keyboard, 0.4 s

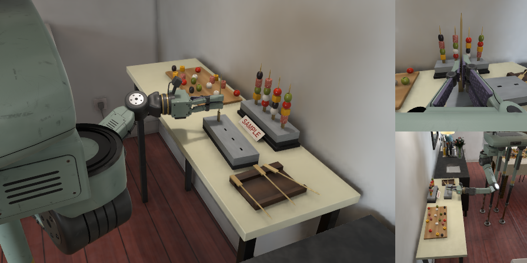R 79 487 970, 98 -1 19, 19 0 -98, 2. Base. Camera 598, 2 53 85, 100 -4 0

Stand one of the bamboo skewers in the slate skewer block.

> f11 z11
